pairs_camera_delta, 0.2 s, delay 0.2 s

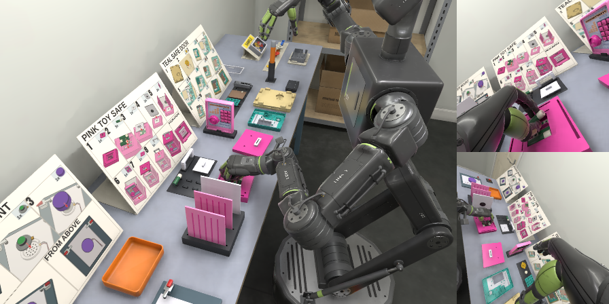R 180 -409 1266, 0 77 63, -94 21 -25, 96, tips 15 -12 123, 21 106 124, 4 106 125, -13 107 122, -28 104 102. L 4 82 1220, -39 58 72, 89 43 13, 10, tips 15 -31 124, 24 -57 126, 7 -56 125, -10 -41 59, -22 -41 54. Base. Camera 880, -1 -77 -64

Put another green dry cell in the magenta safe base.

R: position x=+0 y=+0 z=+0 | L: position x=+0 y=+2 z=+1 rotation rx=-4.8 ry=-0.6 rz=+0.8 grip=-10 thumb thumb_x=+0 thumb_y=-5 thumb_z=-1 index index_x=+0 index_y=+2 index_z=-1 middle middle_x=+0 middle_y=+2 middle_z=-1 ring ring_x=+0 ring_y=+0 ring_z=+0 little little_x=+0 little_y=+0 little_z=+0 | base forward=+0 left=+0 turn_left=+0.0
